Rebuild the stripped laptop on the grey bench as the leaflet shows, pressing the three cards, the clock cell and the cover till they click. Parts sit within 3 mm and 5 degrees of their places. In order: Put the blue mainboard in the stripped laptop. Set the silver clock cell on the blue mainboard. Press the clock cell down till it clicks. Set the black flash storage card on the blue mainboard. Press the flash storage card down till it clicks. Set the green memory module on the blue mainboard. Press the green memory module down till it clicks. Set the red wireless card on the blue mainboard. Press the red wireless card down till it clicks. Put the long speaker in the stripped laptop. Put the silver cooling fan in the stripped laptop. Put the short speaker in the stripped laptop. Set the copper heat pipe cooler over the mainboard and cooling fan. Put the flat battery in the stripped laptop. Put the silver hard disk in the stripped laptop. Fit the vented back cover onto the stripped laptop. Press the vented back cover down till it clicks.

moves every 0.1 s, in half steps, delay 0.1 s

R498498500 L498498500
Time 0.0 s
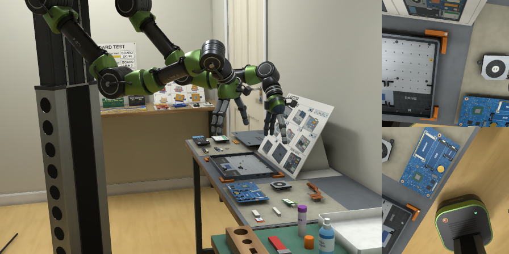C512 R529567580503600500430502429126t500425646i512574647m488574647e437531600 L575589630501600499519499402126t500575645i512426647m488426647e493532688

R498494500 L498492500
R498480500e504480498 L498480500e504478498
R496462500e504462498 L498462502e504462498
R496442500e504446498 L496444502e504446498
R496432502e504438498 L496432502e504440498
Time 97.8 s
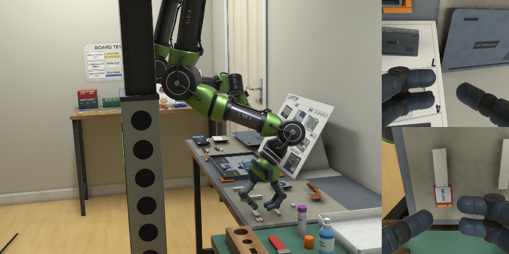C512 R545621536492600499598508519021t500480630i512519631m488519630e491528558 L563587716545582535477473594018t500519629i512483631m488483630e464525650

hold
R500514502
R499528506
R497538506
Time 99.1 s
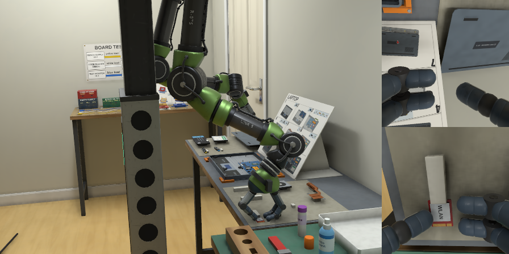C512 R545629537492600499598508519021t500480630i512519630m488519630e495529557 L563587716545582535477473594018t500519629i512483631m488483630e464525650

Rt500505500
R498502500t500505500i500495500m500495500
Rt500505500i500495500m500496500
Rt500501499i500499500m500499500
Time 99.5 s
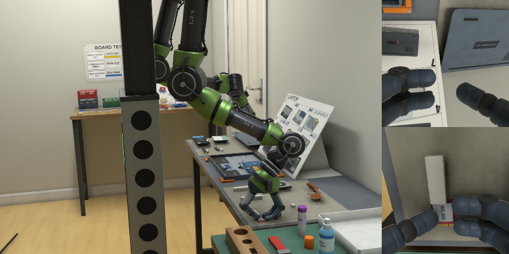C512 R545629537492600499598508519012t500485630i512514631m488514631e495529557 L563587716545582535477473594018t500519629i512483631m488483630e464525650

Rt500503498i500498499m500499499
Rt500505496i500497498m500497498
hold
hold
hold
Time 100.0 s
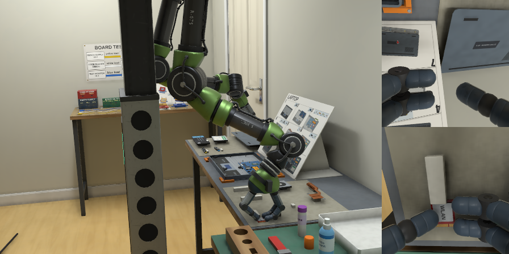C512 R545629537492600499598508519012t500485630i512514630m488514630e495529557 L563587716545582535477473594018t500519629i512483631m488483630e464525650

hold
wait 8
R498494500
R498484500
R498462500
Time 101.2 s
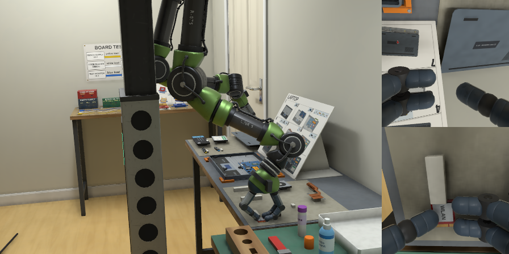C512 R545629537492600499598508519012t500485629i512514630m488514630e495529557 L563587716545582535477473594018t500519629i512483631m488483630e464525650

R500442502
R501422518500498490500
R501414541500496480500
R504432580502496476500
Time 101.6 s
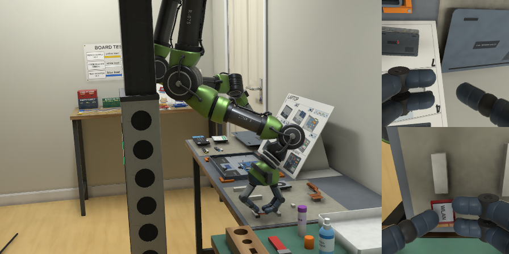C512 R545622537493600498598508519012t500486629i512514631m488514631e491528557 L563587716545582535477473594018t500519629i512483631m488483630e464525650

R506458615504500478500
R509482640509504485500
R509494650512508492500
R511500654513508498500
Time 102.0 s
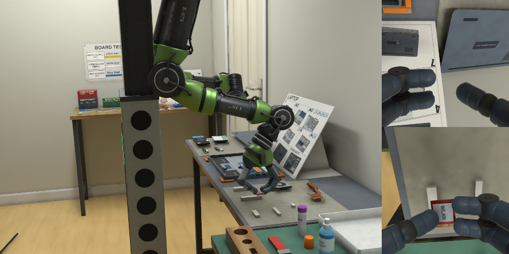C512 R546613552505600499598496520012t500486629i512514631m488514631e481525551 L563587716545582535477473594018t500519629i512483631m488483630e464525650

R510500656509508504500
R512500659506506509500
R510500660504504513500
R510500660501502516500
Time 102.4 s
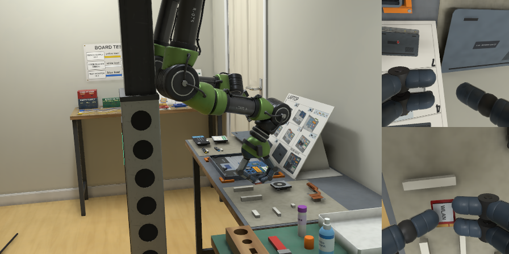C512 R549613576505600502599495516012t500486629i512514631m488514631e490527542 L563587716545582535477473593018t500519629i512483631m488483630e464525650

R512500661499500516500
R512498661497496518500
R512498661495496515500t500504499i500496498m500496498
R512498661496496511500
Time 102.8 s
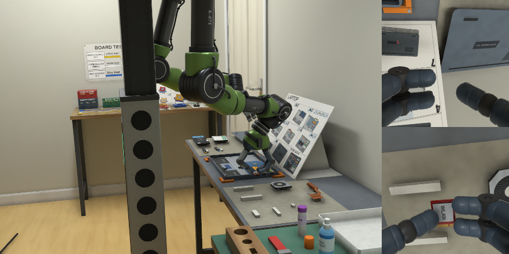C512 R551613600497600501599503515012t500486629i512514631m488514631e508530549 L563587716545582535477473594018t500519629i512483631m488483630e464525650

R512500659499498508500
R511506654
R509514642 L498498500
R505530605
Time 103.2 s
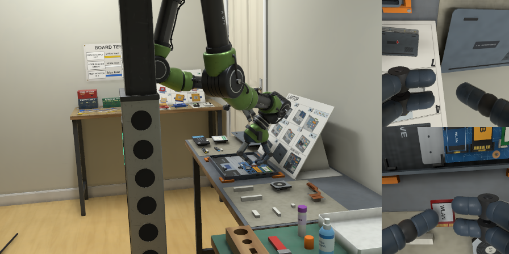C512 R553614625492600499598508517011t500485630i512514631m488514630e523529566 L563587716545582535477473594018t500519629i512483631m488483630e464525650

R504542566502502500500
R501538529
hold
R498508502
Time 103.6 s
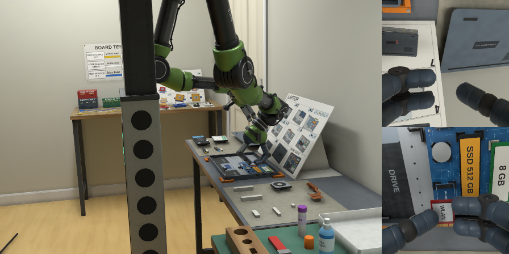C512 R554619638491600499598509517011t500485630i512514631m488514630e532525580 L563587716545582535477473594018t500519629i512483631m488483630e464525650

hold
hold
hold
R498512500
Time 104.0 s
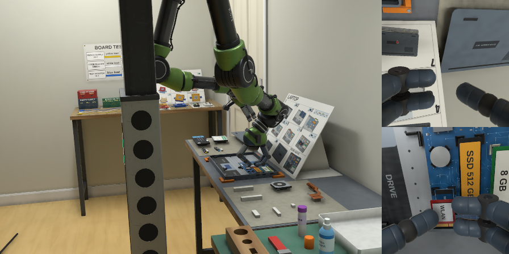C512 R554620639491600500598509517011t500485630i512514631m488514630e532524581 L563587716545582535477473594018t500519629i512483631m488483630e464525650

R498526500502502498500
R496532499
R496528497
R498518498
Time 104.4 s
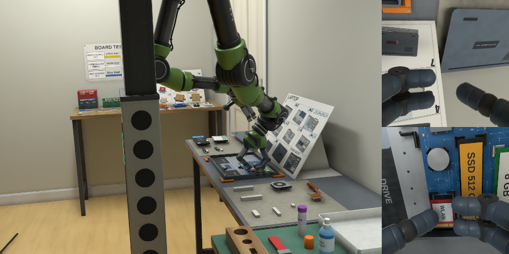C512 R554624639492600500598508516011t500485630i512514631m488514630e533523582 L563587716545582535477473594018t500519629i512483631m488483630e464525650

R498508498
hold
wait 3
Rt500502499i500498499m500498499
Rt500499500i500499500m500499500
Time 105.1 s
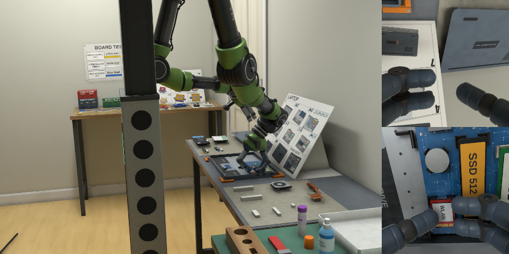C512 R554626639492600501598508516011t500485630i512514631m488514630e534523583 L563587716545582535477473594018t500519629i512483631m488483630e464525650

Rt500498500i500502500m500502500
Rt500497500i500503500m500503500
Rt500497500
hold
hold
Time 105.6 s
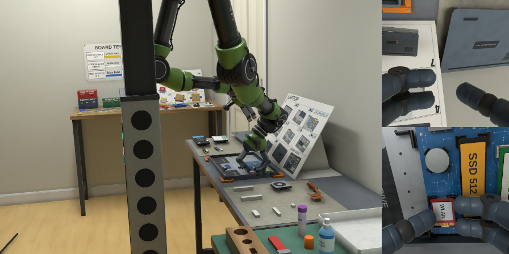C512 R554626639492600501598508516017t500482630i512517631m488517630e534523583 L563587716545582535477473594018t500519629i512483631m488483630e464525650

Rt500500499
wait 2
R500494500501500494500
R502488500500500488500
R504486501502500476500
R508486501504500464500
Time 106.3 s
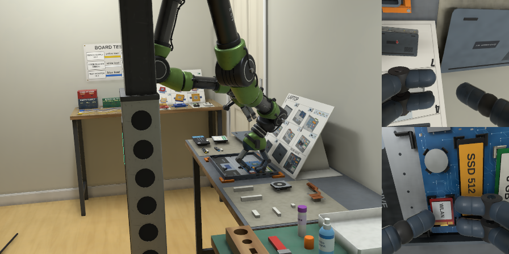C512 R554625639495600501599505516018t500482629i512517631m488517631e533524582 L563587716545582535477473594018t500519629i512483631m488483630e464525650

R508490499506498458500
R508492499506498456500
R508498499504500464500
R506502499505500472500
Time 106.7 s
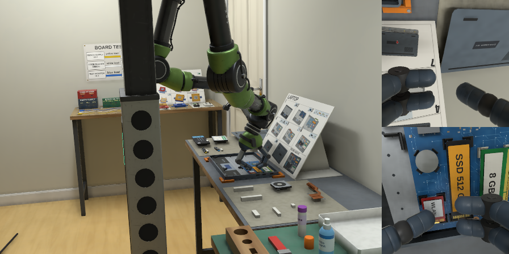C512 R556623639516599503597483516018t500482629i512517631m488517631e526527575 L563587716545582535477473594018t500519629i512483631m488483630e464525650

R504512501
R502520498
R500526500
R498528498t500499501
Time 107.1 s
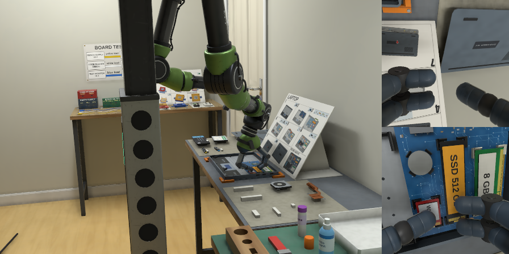C512 R557625640525597504595474516016t500483628i512517631m488517631e523528572 L563587716545582535477473594018t500519629i512483631m488483630e464525650

R500524498
R502520498t500496505
Rt500493507
Rt500492508
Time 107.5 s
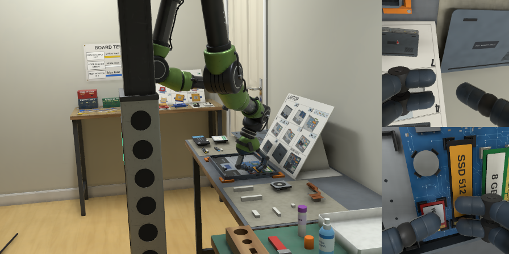C512 R556626640525597505595474516012t500488624i512517631m488517631e523528573 L563587716545582535477473594018t500519629i512483631m488483630e464525650

Rt500490509
Rt500489510
R506512499t500487511 L502500500500498500500t500501500i500499500m500499500
R506498499t500486511 L493504503496492499500
R504480499498498498500t500485511 L486510508491486496500
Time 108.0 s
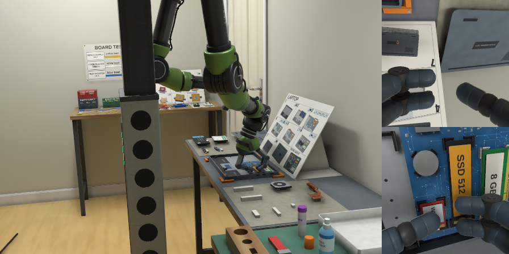C512 R557626640525597505595475516013t500486626i512517631m488517631e523528573 L563587716545582535477473593019t500519630i512483631m488483630e464525650

R503454496492488497500t500485510 L477518512485476495500
R501432492487478496500 L470522517479470492500
R506422469481468494500 L466522518477466492500
R511424441479462494500t500506496 L464524518475464489500
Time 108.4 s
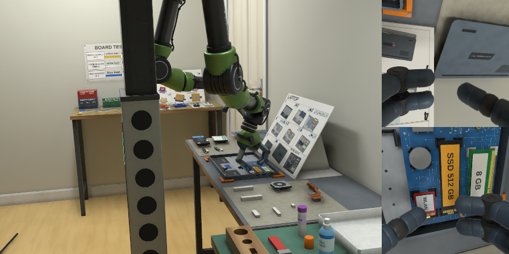C512 R558619639526597503594474524027t500472636i512517631m488517631e522528571 L560590718543584533465482592020t500519630i512482631m488483630e465525649

R518440410474458495500t500510494 L464524518474462489500
R524454389475458493500t500509494 L464526518474462489500
R530462377475456491500 L466526518473462491500
R531468372480456488500 L464526520473462491500
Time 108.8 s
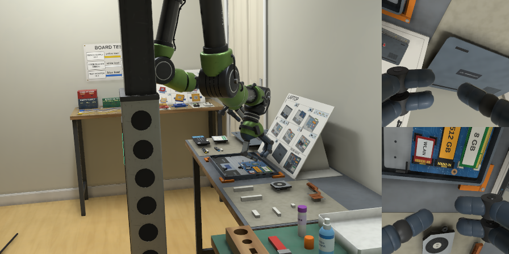C512 R560609626529596497585476547019t500481631i512517631m488517631e519530565 L554594721542586530446497584020t500519630i512482631m488483630e468526647

R529468371482456487500 L462526520473462491500
R527470373485456483500 L458526519473462491500
R527470375483456483500 L452526518473462491500
R526472377480456484500 L448526517475462491500
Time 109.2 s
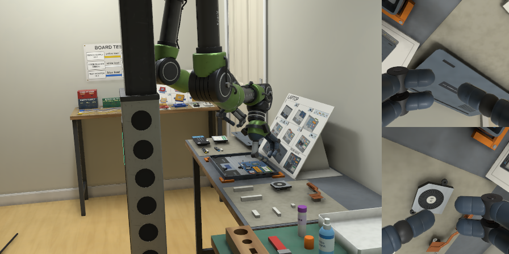C512 R565605607536593497569475567018t500482630i512517631m488517631e512531552 L548598724541588526431511571020t500519630i512482631m488483630e472527645

R526472381474456489500 L444526516475462489500
R527472383469458492500 L440526516474462489500
R527472385464464498500 L436526515473462491500
R527472385461466501500 L432526514473462491500
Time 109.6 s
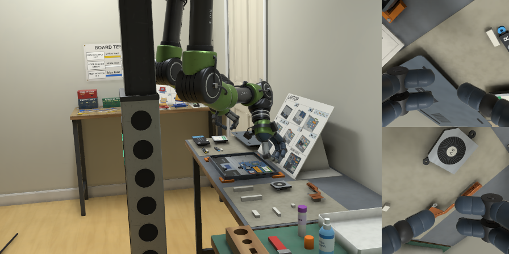C512 R570600588542590495550482585018t500482630i512517631m488517631e503529541 L540602727541589521419525553020t500519630i512482631m488483630e477527643

R528470381463466501500 L428528513473462491500
R528470377466464498500 L425528513473462491500
R529470373468462496500 L420528514473462491500
R529470371470458495500 L418526514473460491500
